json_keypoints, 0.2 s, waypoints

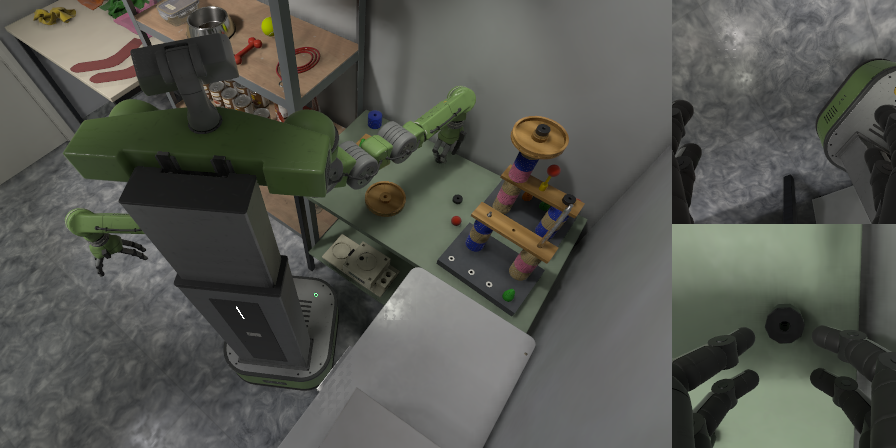R 535 -602 795, -1 1 -100, 80 -61 -2, 41, tips 18 -28 146, 18 28 146, -18 28 147, -18 -28 147. L 12 508 702, 0 0 -100, 51 -86 0, 126, tips 18 74 147, 18 -74 147, -18 -74 147, -18 74 147. Base. Camera -546 -357 1942, 53 9 -84, 12 -99 -3
{"right": {"points": [537.0, -603.1, 915.0, 511.2, -584.0, 795.5, 559.4, -620.7, 794.6], "thumb": [18.5, -28.2, 146.3], "index": [18.4, 28.3, 146.4], "middle": [-18.4, 28.4, 146.5], "ring": [-18.4, -28.3, 146.5]}, "left": {"points": [12.3, 508.0, 821.5, 49.5, 444.9, 701.6, -25.2, 570.5, 701.4], "thumb": [18.4, 74.0, 146.6], "index": [18.4, -74.1, 146.5], "middle": [-18.4, -74.1, 146.5], "ring": [-18.4, 74.1, 146.5]}, "base": [0.0, 0.0, 0.000]}

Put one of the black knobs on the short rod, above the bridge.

{"right": {"points": [536.5, -603.9, 908.8, 511.8, -585.5, 789.0, 559.8, -622.0, 788.6], "thumb": [18.5, -28.2, 146.6], "index": [18.4, 28.0, 146.4], "middle": [-18.4, 27.7, 146.6], "ring": [-18.4, -27.7, 146.6]}, "left": {"points": [12.2, 507.9, 821.5, 49.5, 445.0, 701.5, -25.2, 570.6, 701.4]}}
